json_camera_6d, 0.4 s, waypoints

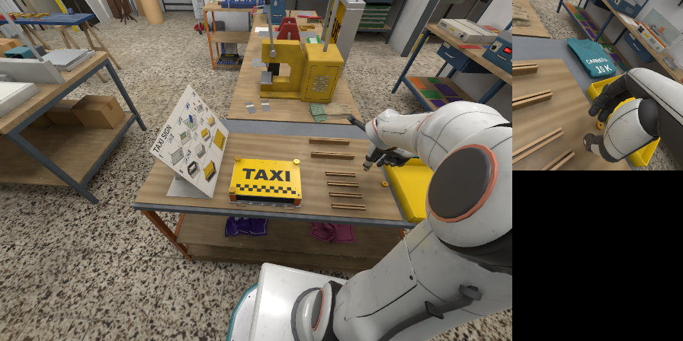R 453 -26 762, 3 58 81, 87 -41 26, 34, tips 21 39 176, 34 94 178, 9 95 178, -14 57 94, -30 55 84. Base. Head 11 51. Camera 708, 0 -63 -78
{"arm": {"position": [0.453, -0.026, 0.762], "rotation": [-0.484, -0.704, 0.521, 0.875, -0.408, 0.261], "gripper": 0.034, "thumb": [0.021, 0.039, 0.176], "index": [0.034, 0.094, 0.178], "middle": [0.009, 0.095, 0.178], "ring": [-0.014, 0.057, 0.094], "little": [-0.030, 0.055, 0.084]}, "base": [0.000, 0.000, 0.000], "head": [0.200, 0.887]}

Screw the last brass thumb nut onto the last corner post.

{"arm": {"position": [0.513, -0.017, 0.757], "rotation": [-0.829, -0.456, 0.325, 0.560, -0.680, 0.474], "gripper": 0.034, "thumb": [0.021, 0.039, 0.176], "index": [0.034, 0.094, 0.178], "middle": [0.009, 0.095, 0.178], "ring": [-0.014, 0.057, 0.094], "little": [-0.031, 0.056, 0.084]}, "base": [0.000, 0.000, 0.000], "head": [0.200, 0.887]}
